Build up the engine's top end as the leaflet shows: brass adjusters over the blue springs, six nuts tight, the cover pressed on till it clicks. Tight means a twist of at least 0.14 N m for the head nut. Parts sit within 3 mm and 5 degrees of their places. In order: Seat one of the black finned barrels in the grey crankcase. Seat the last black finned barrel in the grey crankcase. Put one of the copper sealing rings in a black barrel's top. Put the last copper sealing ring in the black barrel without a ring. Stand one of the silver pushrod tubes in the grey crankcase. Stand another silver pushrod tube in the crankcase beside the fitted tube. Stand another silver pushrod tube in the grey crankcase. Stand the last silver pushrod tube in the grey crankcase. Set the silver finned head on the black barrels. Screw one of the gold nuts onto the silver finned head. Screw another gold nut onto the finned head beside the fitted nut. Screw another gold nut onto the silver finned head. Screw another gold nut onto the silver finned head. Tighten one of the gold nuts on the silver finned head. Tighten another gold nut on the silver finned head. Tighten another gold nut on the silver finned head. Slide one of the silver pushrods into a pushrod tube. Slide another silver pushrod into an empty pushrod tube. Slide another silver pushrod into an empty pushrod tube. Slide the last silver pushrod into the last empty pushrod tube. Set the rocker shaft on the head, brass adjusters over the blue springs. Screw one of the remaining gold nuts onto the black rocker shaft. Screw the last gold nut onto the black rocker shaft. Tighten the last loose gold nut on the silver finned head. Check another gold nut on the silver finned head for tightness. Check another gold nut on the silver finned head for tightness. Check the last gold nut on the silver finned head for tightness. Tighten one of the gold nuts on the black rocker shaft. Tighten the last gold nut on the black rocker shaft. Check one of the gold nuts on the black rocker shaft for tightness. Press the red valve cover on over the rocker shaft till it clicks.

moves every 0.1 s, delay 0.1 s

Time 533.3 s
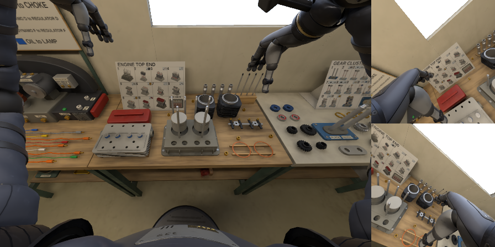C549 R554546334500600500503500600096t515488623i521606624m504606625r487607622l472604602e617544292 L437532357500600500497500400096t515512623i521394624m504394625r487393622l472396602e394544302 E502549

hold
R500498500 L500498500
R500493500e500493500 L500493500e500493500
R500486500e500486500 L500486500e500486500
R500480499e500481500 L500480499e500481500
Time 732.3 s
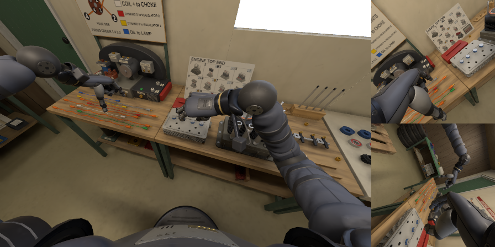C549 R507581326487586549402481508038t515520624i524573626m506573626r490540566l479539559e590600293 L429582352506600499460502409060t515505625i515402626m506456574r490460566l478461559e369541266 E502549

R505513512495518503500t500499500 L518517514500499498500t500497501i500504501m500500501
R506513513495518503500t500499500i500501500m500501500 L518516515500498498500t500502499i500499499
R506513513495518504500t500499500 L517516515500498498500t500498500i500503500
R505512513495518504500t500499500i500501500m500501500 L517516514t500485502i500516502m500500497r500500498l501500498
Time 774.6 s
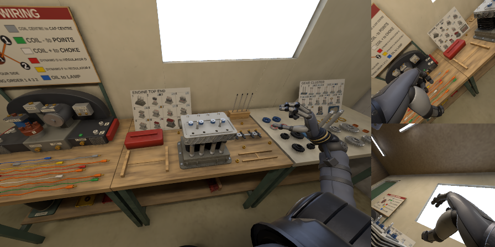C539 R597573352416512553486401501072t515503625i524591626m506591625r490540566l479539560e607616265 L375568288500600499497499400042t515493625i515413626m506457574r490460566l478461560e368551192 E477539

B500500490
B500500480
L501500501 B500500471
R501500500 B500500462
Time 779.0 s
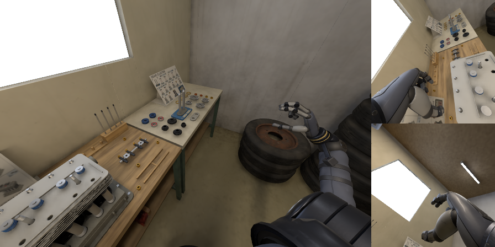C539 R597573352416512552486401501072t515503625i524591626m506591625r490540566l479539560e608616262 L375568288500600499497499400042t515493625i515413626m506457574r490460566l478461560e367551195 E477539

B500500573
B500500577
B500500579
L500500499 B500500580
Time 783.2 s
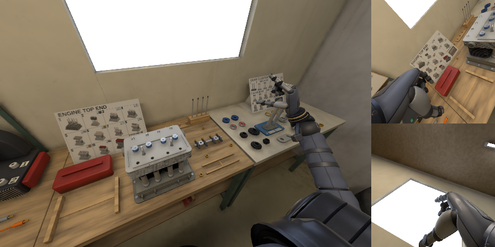C539 R581551368425494566499401489072t515488623i515606624m506544574r490540566l479539560e613608270 L375568288500600499497499400042t515493625i515413626m506457574r490460566l478461560e368551192 E477539

R462501524489509502500e507488507
R461511523485509499500e507488507
R460521521482508496500e507488508
R461530517480508493500e506488509
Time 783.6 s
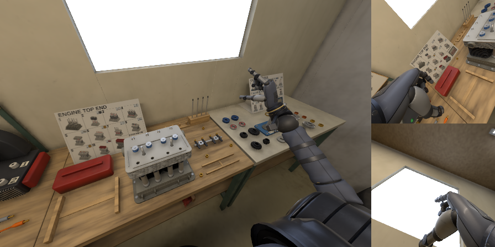C539 R564551380435503576502400505072t515488623i515606624m506544574r490540566l479539560e617603274 L375568289500600499497499400042t515493625i515413626m506457574r490460566l478461560e368551192 E477539

R464537513477507490500
R468543507476505487500
R473546501476504485500e503490509
R477547496476502483500e502491509
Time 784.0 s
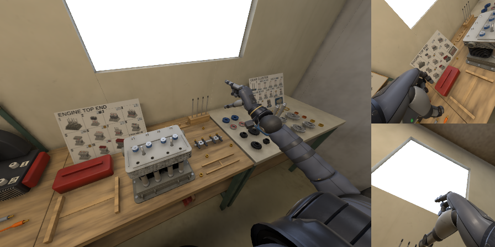C539 R549567386445536575490408537072t515488623i515606624m506544574r490540566l479539560e619598278 L375568288500600499497499400042t515493625i515413626m506457574r490460566l478461560e368551192 E477539

R480547490476499481500e501492510
R484545483477496480500e500493510
R487542478478494481500e500494509
R489538473480492481500e500494509
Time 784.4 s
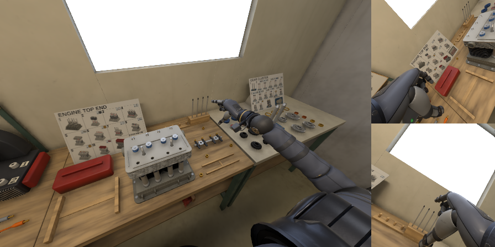C539 R540589381460573556468432566072t515488623i515606624m506544574r490540566l479539560e619596282 L375568289500600499497499400042t515493625i515413626m506457574r490460566l478461560e368551192 E477539

R492533470481490481500e500494509
R494529468483488483500e500495507
R497524468484487484500e500495507
R499520469486488486500e499495507
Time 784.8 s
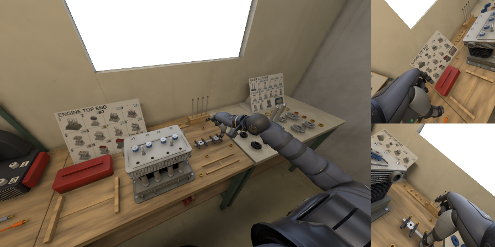C539 R537605367477593528443464574072t515488623i515606624m506544574r490540566l479539560e618594285 L375568288500600499497499400042t515493625i515413626m506457574r490460566l478461560e368551192 E477539

R500516471488488487500e500496506
R501512474490489489500e499497505
R501509478491490492500e500497504
R502506482493492494500e500497503
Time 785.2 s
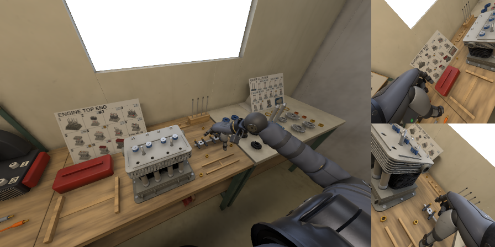C539 R538613354493599508426490566072t515488623i515606624m506544574r490540566l479539560e618592287 L375568289500600499497499400042t515493625i515413626m506457574r490460566l478461560e368551192 E477539

R502504488495495495500e500499503
R501502493497497497500
hold
hold
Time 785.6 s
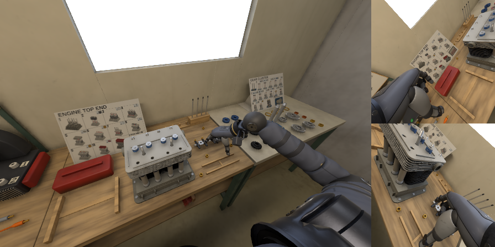C539 R538615348500600500420500560072t515488623i515606624m506544574r490540566l479539560e618591288 L375568288500600499497499400042t515493625i515413626m506457574r490460566l478461560e368551192 E477539

hold
R498503498t500503501i500497501
R495507496t500505501i500496501
R493509495t500505501i500496501
R493509495t500508502i500493502
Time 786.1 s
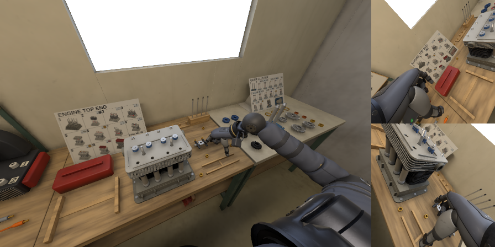C539 R538616347500600500420500560068t515490624i515603625m506544574r490540566l479539560e618592288 L375568288500600499497499400042t515493625i515413626m506457574r490460566l478461560e368551192 E477539

R494508495t500518502i500482503m500500497r500500498l500500498
R494508494t500505501i500494501m500500499r499500500l500500499
R494509494t501515501i501485501m500500498r500500499l500500498
R494509495t500496498i500505498m500500502r500500501l500500501
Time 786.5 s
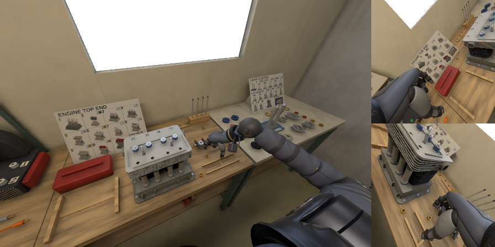C539 R535620345500600500420500560047t515504626i515589627m506544573r490540565l479539559e617594287 L375568288500600499497499400042t515493625i515413626m506457574r490460566l478461560e368551192 E477539

R494508495t500495498i499505498
R494508495t499495498i499506498
R494508495t500502499i500498499
R493509495t500506500i500495500
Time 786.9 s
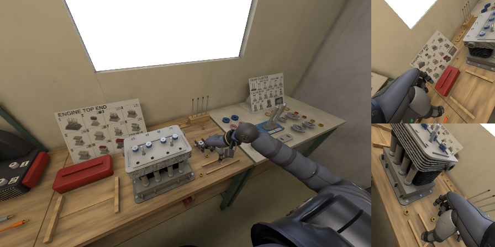C539 R532624342500600500420500560051t515502624i515592626m506544574r490540566l478539559e616597287 L375568288500600499497499400042t515493625i515413626m506457574r490460566l478461560e368551192 E477539

R493508495t501522499i501479499m500500497r500500498l501500498
R494508495t500505500i500495500m500500499r500500501l501500500
R494508495t500504500i500496500r500500501
R494509495t500497500i500503500m500500502l500500501
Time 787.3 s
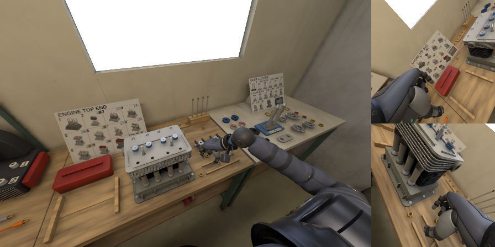C539 R529627340500600500420500560028t515517624i515577625m506544573r490540565l479539558e615599286 L375568288500600499497499400042t515493625i515413626m506457574r490460566l478461560e368551192 E477539

R494509495501500501500m500500501
R494509495t500502500i500497500
R494508494500500500500t500504500i500495500
R494508494t501515498i501485498m500500497r500500498l500500498
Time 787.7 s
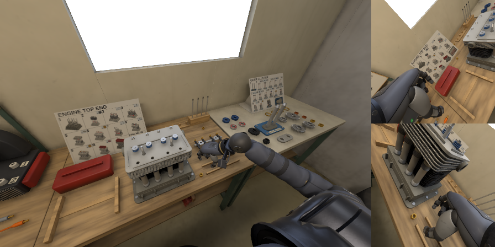C539 R527631338500600501420499560032t515514624i515579625m506544574r490540566l479539559e613602284 L375568288500600499497499400042t515493625i515413626m506457574r490460566l478461560e368551192 E477539

R494508495t500501500i500499500m501500500r500499500l501500500
R494509495t500512498i501488498m500500499r500500499l500500499
R494510495t499499501i499501501m500500502r500500501l500500501
R494513495t500506499i500494499m499500500r500501500
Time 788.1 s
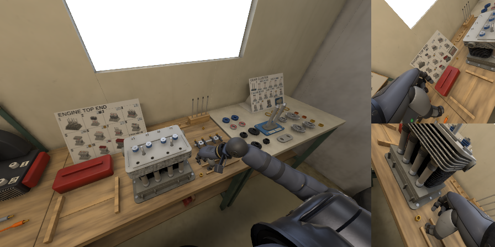C539 R524635336500600500420500560018t516523624i516570625m507543573r490540565l479539559e611605283 L375568288500600499497499400042t515493625i515413626m506457574r490460566l478461560e368551192 E477539

R496516496t501515496i501485496m500500497r500501498l500500498
R498518498t500498501i500502501m500500501r500500501l500500501
R499512499i499508502
R500504500
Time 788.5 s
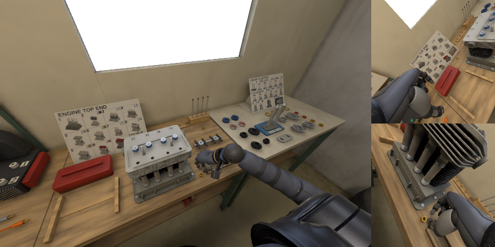C539 R522642334500600500420500560003t516534622i516559623m506543572r490541565l478539558e610608281 L375568288500600499497499400042t515493625i515413626m506457574r490460566l478461560e368551192 E477539

hold
hold
R500500500
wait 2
R500507500500499500500
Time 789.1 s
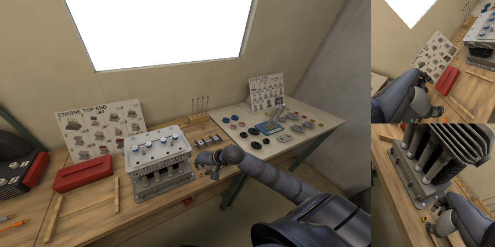C539 R522643334500600500420500560018t515524625i515569625m506543575r490540567l478539560e610608280 L375568288500600499497499400042t515493625i515413626m506457574r490460566l478461560e368551192 E477539

R500514499
R500516499
R500514500
R499512500500499500500
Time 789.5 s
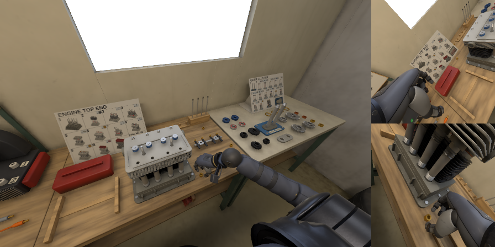C539 R522648334500600500419500559018t515524625i515569625m506543575r490540567l478539560e610609279 L375568288500600499497499400042t515493625i515413626m506457574r490460566l478461560e368551192 E477539

R500510500
R500506500
hold
hold
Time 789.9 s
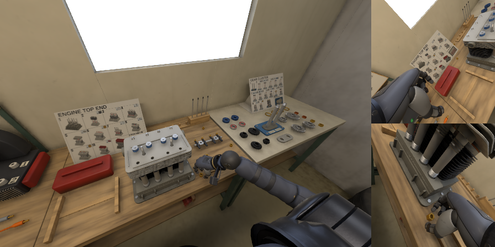C539 R522652334500600500419500558018t515524625i515569625m506543575r490540567l478539560e609610278 L375568289500600499497499400042t515493625i515413626m506457574r490460566l478461560e368551192 E477539

Rt500506500i500496500
Rt500507500i500495500
Ri500495500
Rt500506500i500495500
Rt500505500i500495500
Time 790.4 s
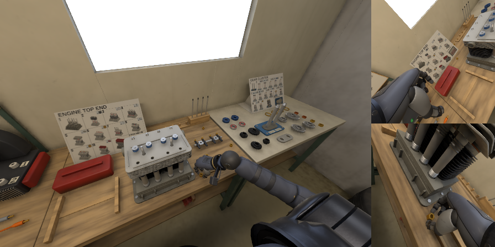C539 R522652334500600500419500558009t515530625i515565625m506543574r490540567l478539560e609610278 L375568289500600499497499400042t515493625i515413626m506457574r490460566l478461560e368551192 E477539

Rt500506500i500495500
Rt500502500
Rt500505498i501495498m500500499r500500499l501500499
Rt501510497i502491497m500500497r500500497l501500497
Rt501513495i502489496
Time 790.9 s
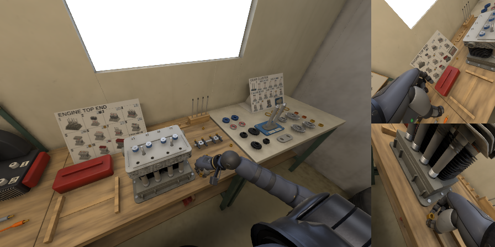C539 R522652334500600500419500558005t515532625i515561626m506543574r490540566l479539560e609610278 L375568289500600499497499400042t515493625i515413626m506457574r490460566l478461560e368551192 E477539

Rt501513496m500500497r500500497l501500497
Ri501489496m500500497r500500497
Rm500500497r500500497l500500498
Rm500500497r500500497l500500498
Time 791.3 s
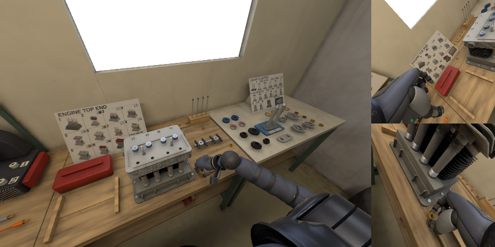C539 R522652334500600500419500558003t515534624i516560625m506544570r490540562l479539556e609610278 L375568288500600499497499400042t515493625i515413626m506457574r490460566l478461560e368551192 E477539

hold
R500498500m500500497r500501497l500501498
R500488500
R500476500m500500497r500501498l500501498e501496506
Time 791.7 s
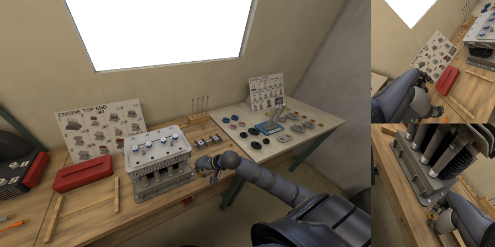C539 R522651334500600500419500558004t515533624i516560625m506544567r490540559l479540553e609610278 L375568288500600499497499400042t515493625i515413626m506457574r490460566l478461560e368551192 E477539

R500463500500499500500
R500453500500498500500m500501498r499501499
R500448500500497500500m500501498r499501499l500501499
R500447500500496500500
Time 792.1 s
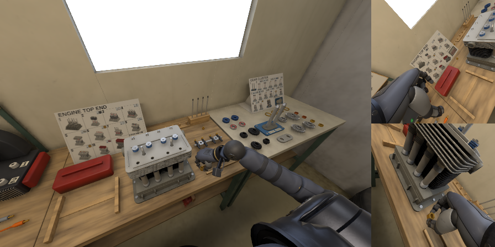C539 R522634334500600500418500557004t515533624i516560625m507545564r490541557l478541552e610606283 L375568289500600499497499400042t515493625i515413626m506457574r490460566l478461560e368551192 E477539

R500446500499496500500
R500446500499496500500r500502499
R500445500500496500500e492483530
R500445500500496500500e488482531
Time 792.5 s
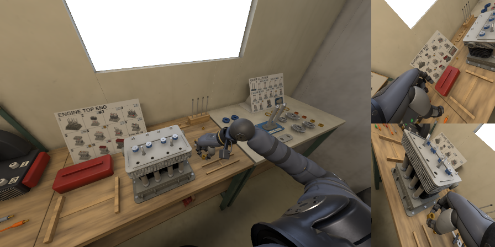C539 R522610334500600500415500552004t515533624i516560625m507545563r490543556l478542551e610598295 L375568288500600499497499400042t515493625i515413626m506457574r490460566l478461560e368551192 E477539

R499446501499496500500e487480532
R497447501499495500500e482479534
R488450502500492500500e471481539
R476455503500489500500e466477541
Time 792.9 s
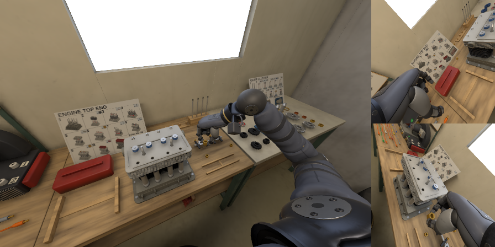C539 R521587334500600500411500546004t515533624i516560625m507545563r490543556l478542551e604590309 L375568289500600499497499400042t515493625i515413626m506457574r490460566l478461560e368551192 E477539

R463467505500485500500e460478539
R453480507500483500500e453488534
R448491508500482500500
R446497508500481500500
